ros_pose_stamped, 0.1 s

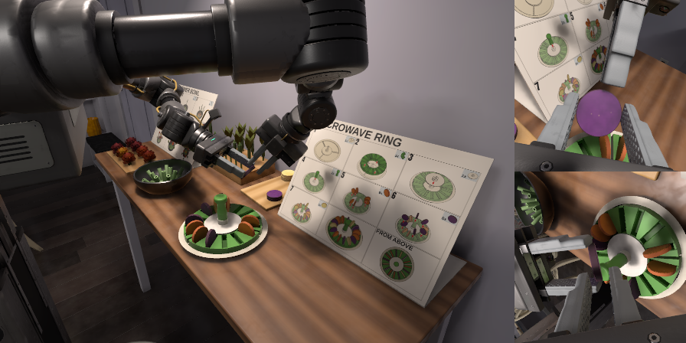R 486 -66 189, -43 52 -74, 49 -56 -67, 20. L 466 -32 171, 58 -70 -42, -77 -64 1, 45. Base. Camera 206 -695 497, 37 83 -43, 91 -42 -4
right_pose: {position: {x: 0.4863, y: -0.0663, z: 0.1891}, orientation: {x: -0.875, y: -0.324, z: 0.121, w: 0.339}}
right_gripper: {position: 0.0200}
left_pose: {position: {x: 0.4662, y: -0.0323, z: 0.1710}, orientation: {x: 0.764, y: -0.353, z: 0.488, w: 0.231}}
left_gripper: {position: 0.0453}
base: {forward: 0.0000, left: 0.0000, turn_left: 0.000}

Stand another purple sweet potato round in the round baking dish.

right_pose: {position: {x: 0.4787, y: -0.0501, z: 0.1735}, orientation: {x: -0.869, y: -0.316, z: 0.129, w: 0.358}}
left_pose: {position: {x: 0.4660, y: -0.0350, z: 0.1706}, orientation: {x: 0.756, y: -0.352, z: 0.500, w: 0.232}}
left_gripper: {position: 0.0442}
